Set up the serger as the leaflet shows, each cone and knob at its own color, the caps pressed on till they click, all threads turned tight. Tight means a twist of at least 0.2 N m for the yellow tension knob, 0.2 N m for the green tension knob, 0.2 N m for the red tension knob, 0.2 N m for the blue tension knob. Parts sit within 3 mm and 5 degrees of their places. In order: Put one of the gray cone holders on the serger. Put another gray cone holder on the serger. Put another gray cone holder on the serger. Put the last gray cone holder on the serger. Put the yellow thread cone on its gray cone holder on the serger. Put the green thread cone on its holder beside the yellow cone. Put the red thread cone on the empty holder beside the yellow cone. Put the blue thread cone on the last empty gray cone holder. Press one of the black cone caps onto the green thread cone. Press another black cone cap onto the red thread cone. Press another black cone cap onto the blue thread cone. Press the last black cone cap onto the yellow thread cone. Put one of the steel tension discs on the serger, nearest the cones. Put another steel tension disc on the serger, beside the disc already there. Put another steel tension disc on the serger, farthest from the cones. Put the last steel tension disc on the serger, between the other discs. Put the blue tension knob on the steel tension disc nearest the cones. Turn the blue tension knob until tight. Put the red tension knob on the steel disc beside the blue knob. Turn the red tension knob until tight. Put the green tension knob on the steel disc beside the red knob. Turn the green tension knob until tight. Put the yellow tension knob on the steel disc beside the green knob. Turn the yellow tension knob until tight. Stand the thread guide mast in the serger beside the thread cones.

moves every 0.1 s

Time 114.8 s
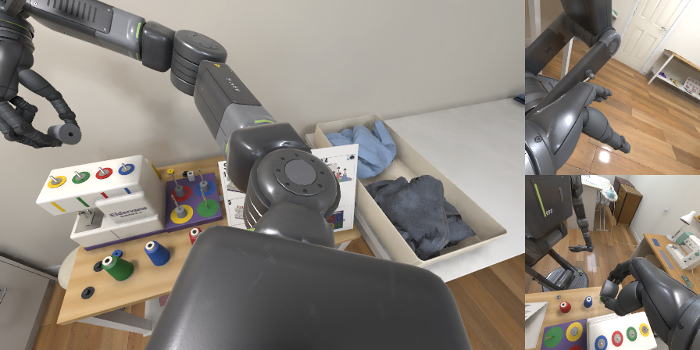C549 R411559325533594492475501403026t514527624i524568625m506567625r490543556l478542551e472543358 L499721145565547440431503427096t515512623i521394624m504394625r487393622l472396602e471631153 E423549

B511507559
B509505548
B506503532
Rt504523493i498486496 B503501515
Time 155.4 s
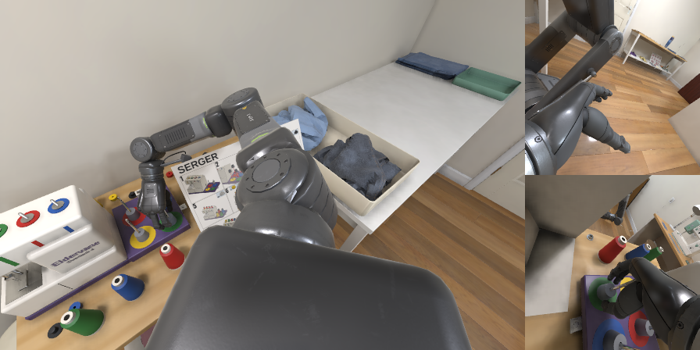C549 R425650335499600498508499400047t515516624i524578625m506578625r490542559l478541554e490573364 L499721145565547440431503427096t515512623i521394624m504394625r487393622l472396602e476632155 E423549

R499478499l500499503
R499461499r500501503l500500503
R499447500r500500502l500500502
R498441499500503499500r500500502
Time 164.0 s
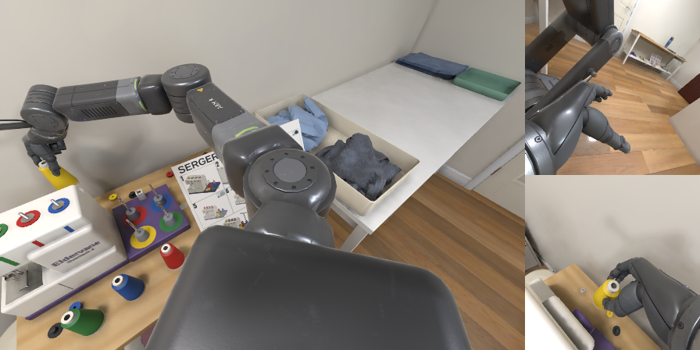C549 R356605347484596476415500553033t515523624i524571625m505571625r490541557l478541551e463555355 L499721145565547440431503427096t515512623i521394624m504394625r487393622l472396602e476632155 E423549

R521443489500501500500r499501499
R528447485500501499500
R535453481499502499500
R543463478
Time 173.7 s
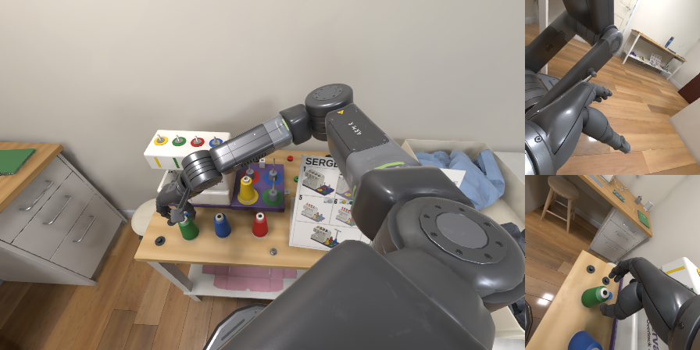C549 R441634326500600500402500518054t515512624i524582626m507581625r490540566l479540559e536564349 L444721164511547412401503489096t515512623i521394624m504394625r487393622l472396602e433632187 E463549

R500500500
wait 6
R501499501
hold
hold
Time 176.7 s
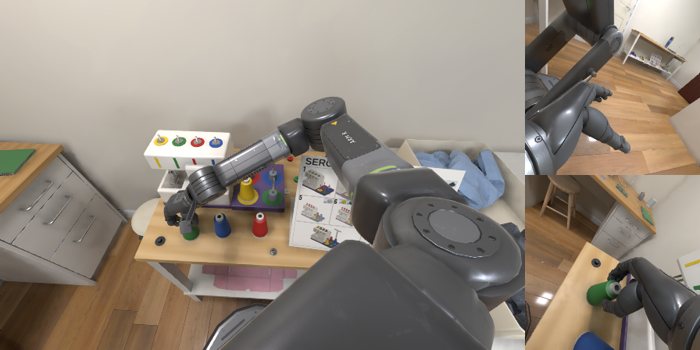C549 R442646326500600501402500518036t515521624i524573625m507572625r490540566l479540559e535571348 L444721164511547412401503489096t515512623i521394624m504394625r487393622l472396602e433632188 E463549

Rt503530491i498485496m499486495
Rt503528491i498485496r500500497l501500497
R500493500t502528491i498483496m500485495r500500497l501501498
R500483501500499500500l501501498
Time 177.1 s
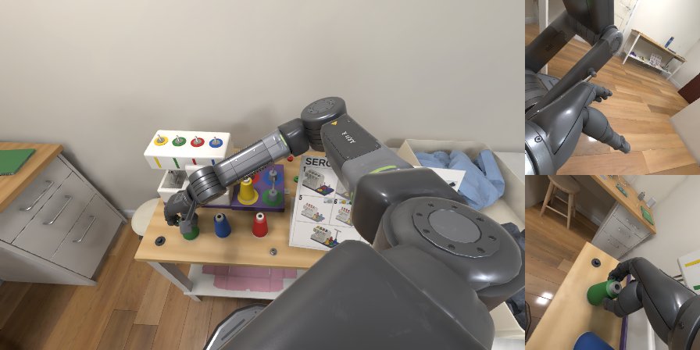C549 R442646326500600500402500518033t515523624i523572625m506571625r490540562l479540556e535571348 L444721164511547412401503489096t515512623i521394624m504394625r487393622l472396602e433632188 E463549

R501468501500495500500r500500497l500500498
R502453501500491500500
R504443502500487500500t502529490r500501497l500500498e509456505
R506439504500484500500e512453503
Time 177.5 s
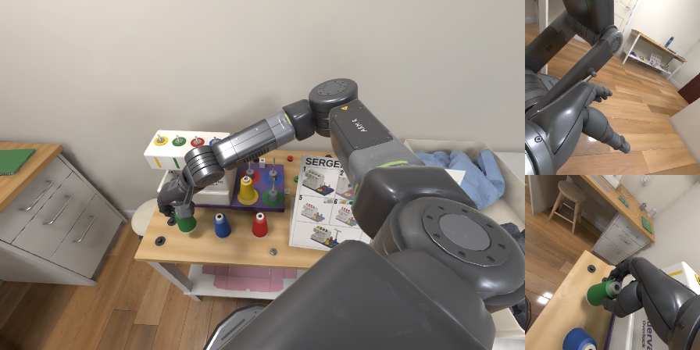C549 R442630327500600501400500508033t515523624i524571625m506570625r490540559l479540553e538559349 L444721164511547412401503489096t515512623i521394624m504394625r487393622l472396602e433632188 E463549

R511440505499482500500e519457501
R515441507499481500500r500501498l500501499
R520444510499480500500
R525447513500479499500
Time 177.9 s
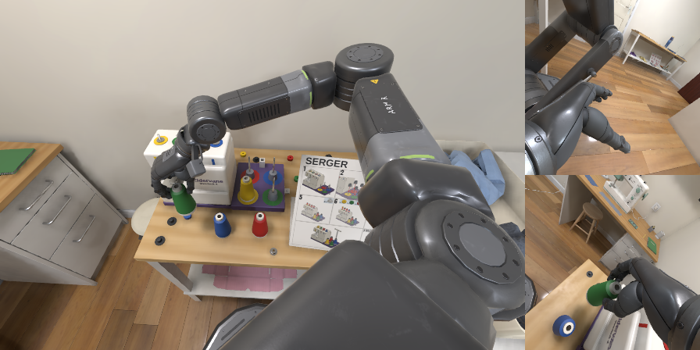C549 R448606329499600501401500483033t515523624i524571625m506571625r490542556l478541552e547545349 L444721164511547412401503489096t515512623i521394624m504394625r487393622l472396602e433632187 E463549

R532454516500479499500t503529491i498484496r500502499l500501499
R538461519499479499500
R543470521499479500500
R547480523499479499500e531503493
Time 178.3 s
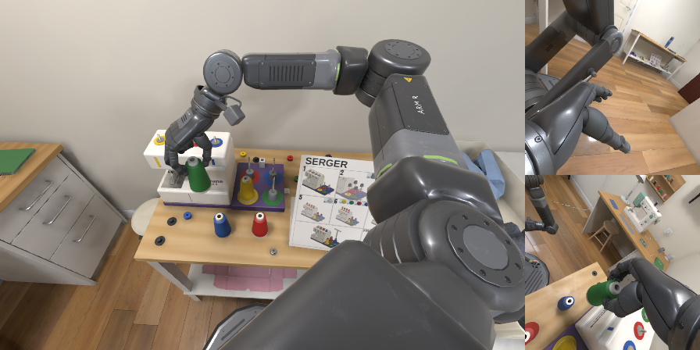C549 R462590336499600501410500456033t515523624i524571625m506571625r490543556l478542551e559544347 L444721164511547412401503489096t515512623i521394624m504394625r487393622l472396602e433632187 E463549

R550488524500479499500e530504492
R552495526500479499500e528506491
R553501526499479499500e526508491
R554506526499480498500
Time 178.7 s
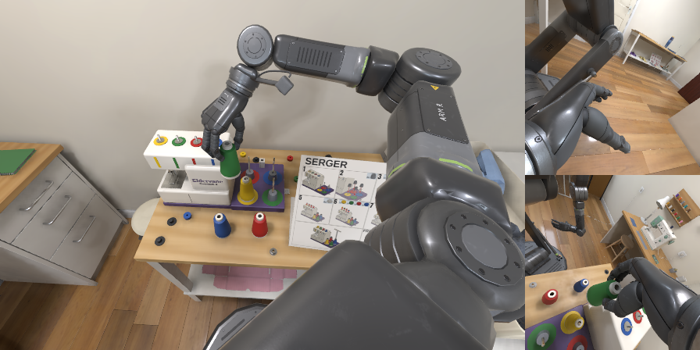C549 R481588345499600500426499432033t515523624i524571625m506571625r490543555l478542551e571546344 L444721164511547412401503489096t515512623i521394624m504394625r487393622l472396602e433632187 E463549

R554510526500480498500
R553516526500481498500
R548526524500483499500
R540538520500485498500
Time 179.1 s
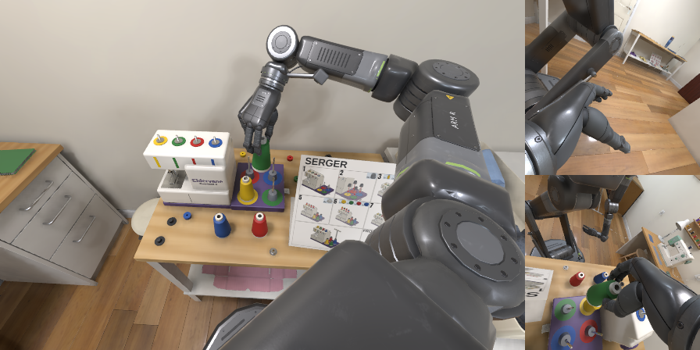C549 R501593355499600500446499416033t515523624i524571625m506570625r490543555l478542551e578550340 L444721164511547412401503489096t515512623i521394624m504394625r487393622l472396602e433632187 E463549

R528542514500488498500e504509498
R514535507500492498500e500506500
R504522503500496499500e498503501
R500511500
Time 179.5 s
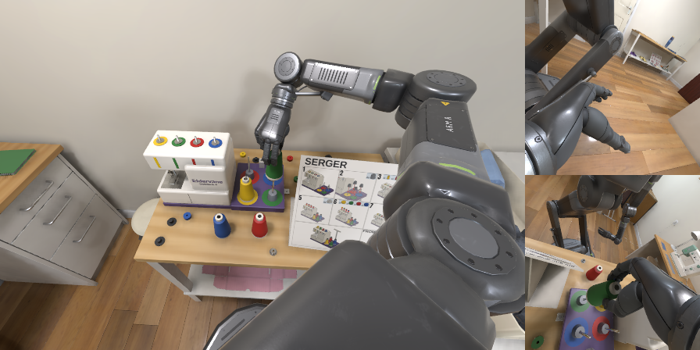C549 R509607358500600500457500410033t515523624i524571625m506570625r490543555l478542551e579553340 L444721164511547412401503489096t515512623i521394624m504394625r487393622l472396602e433632187 E463549

hold
hold
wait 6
R498499500
hold
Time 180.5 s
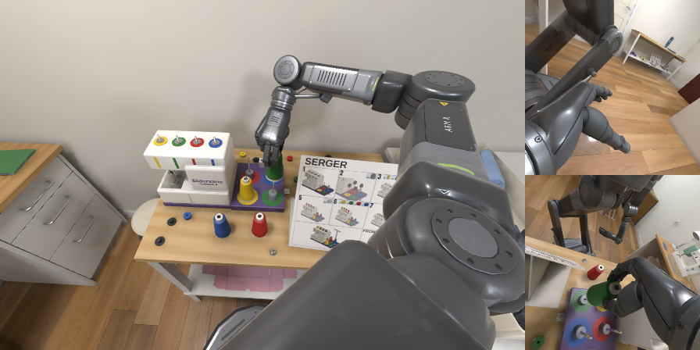C549 R509608358500600500457500410033t515523624i524571625m506570625r490543555l478542551e579553340 L444721164511547412401503489096t515512623i521394624m504394625r487393622l472396602e433632188 E463549

hold
hold
R498502499
R498506499
R498509499
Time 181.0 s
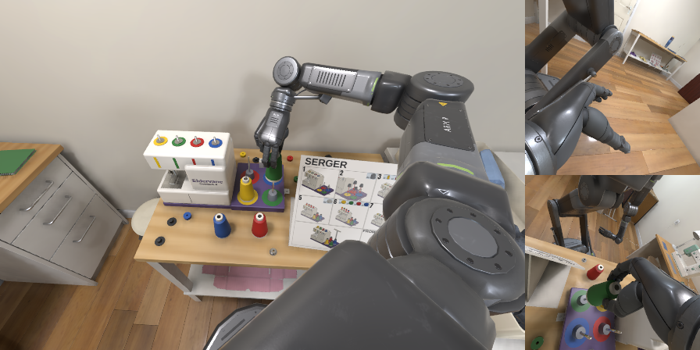C549 R509609358500600500457500410033t515523624i524571625m506570625r490543555l478542551e578554340 L444721164511547412401503489096t515512623i521394624m504394625r487393622l472396602e433632188 E463549

R499509500
R499511500
R499515500
R499527500
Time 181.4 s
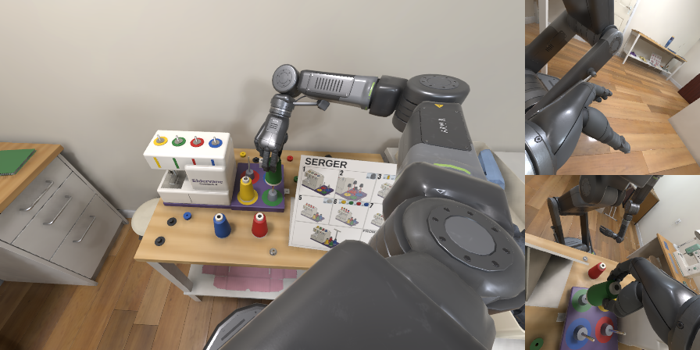C549 R509614358500600500457500410033t515523624i524571625m506570625r490543555l478542551e578555340 L444721164511547412401503489096t515512623i521394624m504394625r487393622l472396602e433632188 E463549

R499539500
R499547500
R499546500e492512503
R499537500
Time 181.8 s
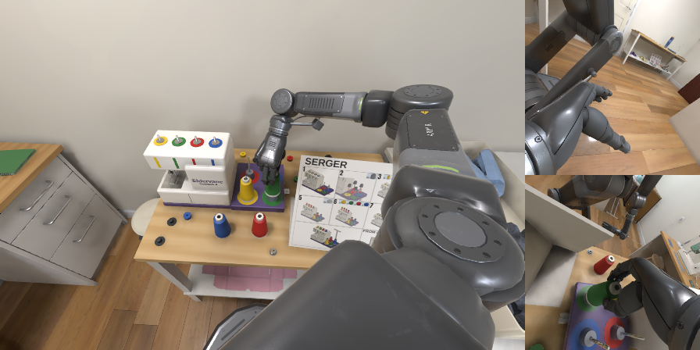C549 R509631358501600500457500410033t515523624i524571625m506570625r490543555l478542551e576560341 L444721164511547412401503489096t515512623i521394624m504394625r487393622l472396602e433632187 E463549

R499524500
R499513500
R499507499
R499503500
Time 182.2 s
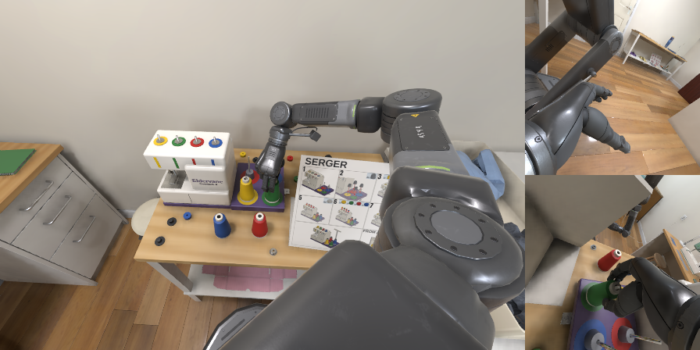C549 R509638358500600500457500410033t515523624i524571625m506570625r490543555l478542551e574562342 L444721164511547412401503489096t515512623i521394624m504394625r487393622l472396602e433632187 E463549

hold
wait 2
Rt501515496i499492498m500493498
R499499500500501500500t500501500i500499500m500499500
Rt500499500i500501500m500501500
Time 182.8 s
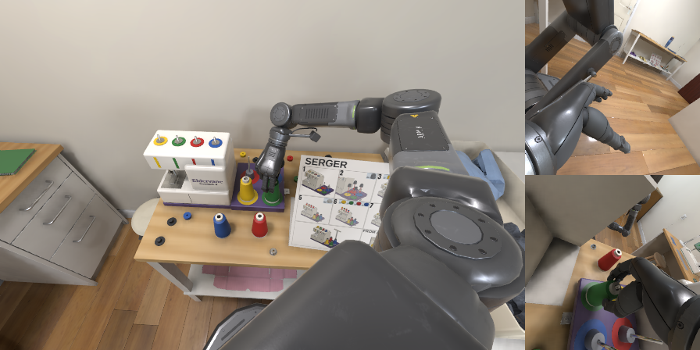C549 R509638358500600500456500410035t515521624i524572625m506571625r490543555l478542551e574563342 L444721164511547412401503489096t515512623i521394624m504394625r487393622l472396602e433632187 E463549

R499499500500500500500t500499500i500502500m500502500
Rt500499500i500502500m500502500
R499500500500501500500t500498500i500503500m500503500
R499500500500500500500t500491500i500508500m500508500r500498504l501498502
R499498499500499500500l500499503
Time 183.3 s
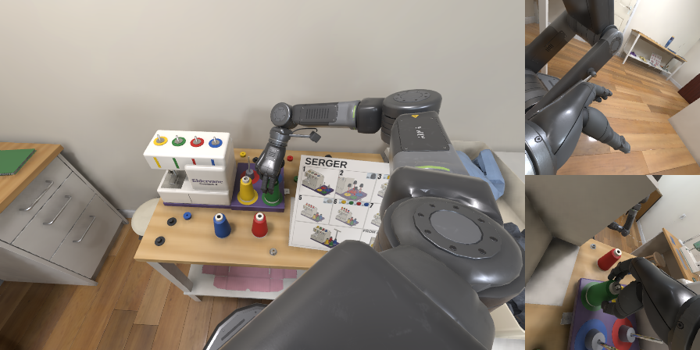C549 R509638358500600500456500410048t515515624i524579625m506578625r490542558l478541552e574563342 L444721164511547412401503489096t515512623i521394624m504394625r487393622l472396602e433632187 E463549

R499489499t500494500r500498507l501498506
R499478500t500499500r500500504l500499504
R499464499500503500500r500500504
R498456497500507500500l500500502
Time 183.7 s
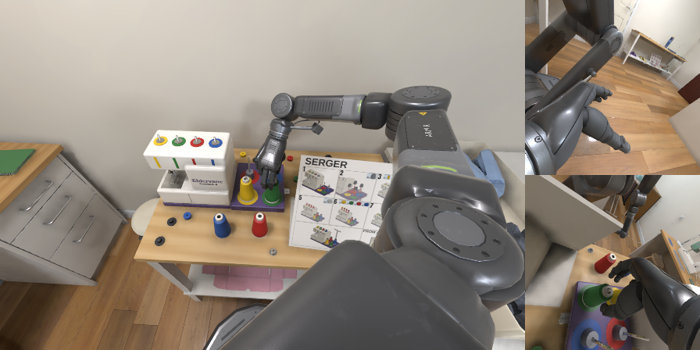C549 R509629358500600500455500411054t514512624i524581625m506581625r490541563l478540557e576560341 L444721164511547412401503489096t515512623i521394624m504394625r487393622l472396602e433632187 E463549

R495460489500513500500r500500502
R493472482500517500500
R491487477500519500500r500499501l500500501
R490495476500520500500r500499501
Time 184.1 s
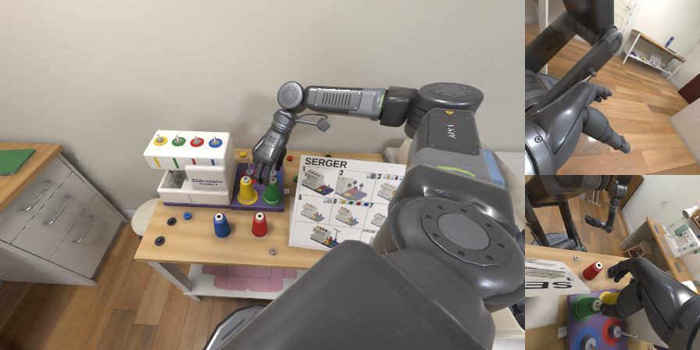C549 R506619351500600501436500423054t514512624i524581625m506581625r490541565l478540558e584557337 L444721164511547412401503489096t515512623i521394624m504394625r487393622l472396602e433632187 E463549

R490500475499520500500
R490500476499520500500l501499501
R491501477500520500500
R490501477500520500500
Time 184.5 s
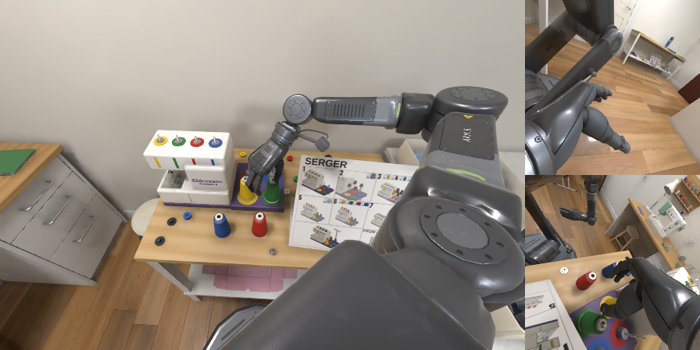C549 R503620342500600501417501444054t514512624i524581625m506581625r490540566l479539559e590556333 L444721164511547412401503489096t515512623i521394624m504394625r487393622l472396602e433632187 E463549

R490501477500520500500
R490502477500520500500
R491507478500521500500
R492513480500521500500
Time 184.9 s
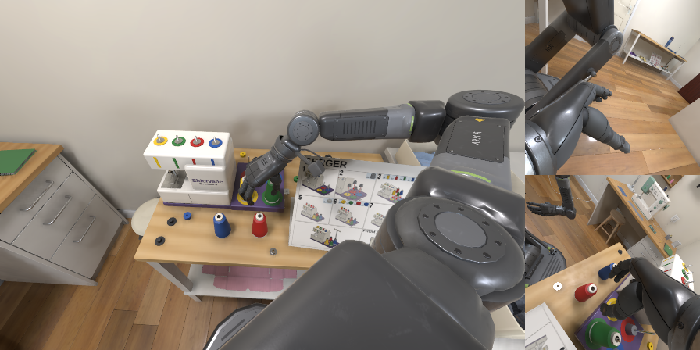C549 R499622333501600501405501468054t514512624i524581625m506581625r490540566l479539560e594556329 L444721165511547412401503489096t515512623i521394624m504394625r487393622l472396602e433632188 E463549

R493522485499521500500
R495528490499519501500e499502501
R497527494500513501500
R498521498500508500500
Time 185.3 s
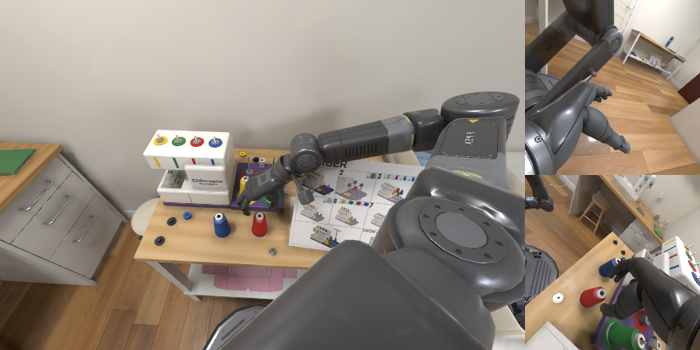C549 R498631329500600500401500490054t514512624i524581625m506581625r490540566l479539560e595557329 L444721165511547412401503489096t515512623i521394624m504394625r487393622l472396602e433632187 E463549

R499513499
R499506501500501500500
hold
hold
R499499500
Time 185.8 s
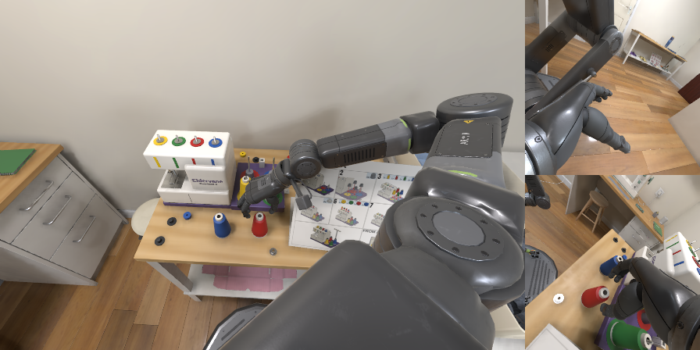C549 R498634329500600500400500492054t514512624i524581625m506581625r490540566l479539560e594558330 L444721164511547412401503489096t515512623i521394624m504394625r487393622l472396602e433632187 E463549

hold
hold
R500508501
R500517502
R500523501
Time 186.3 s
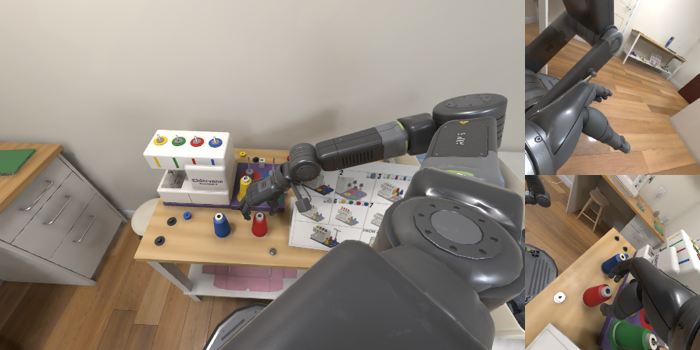C549 R498638329500600500400500492054t514512624i524581625m506581625r490540566l479539560e593559330 L444721165511547412401503489096t515512623i521394624m504394625r487393622l472396602e433632187 E463549

R499522501
R500520500
R500516500
R500509500
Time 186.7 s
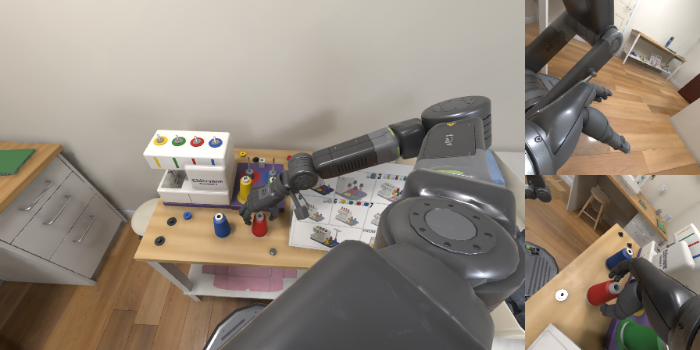C549 R499646329500600500400500492054t514512624i524581625m506581625r490540566l479539560e591561332 L444721165511547412401503489096t515512623i521394624m504394625r487393622l472396602e433632187 E463549

hold
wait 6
R498500501
hold
R499500502
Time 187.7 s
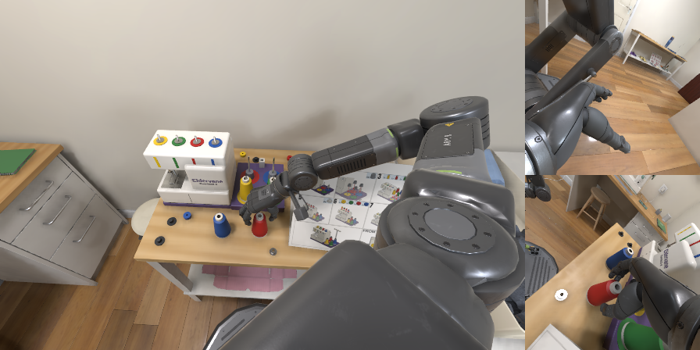C549 R498646329500600500400500492054t514512624i524581625m506581625r490540566l479539560e590561332 L444721164511547412401503489096t515512623i521394624m504394625r487393622l472396602e433632187 E463549

R499500501
hold
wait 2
Rt501506500i500494500m500495500
Rt501511500i500489500m500489500
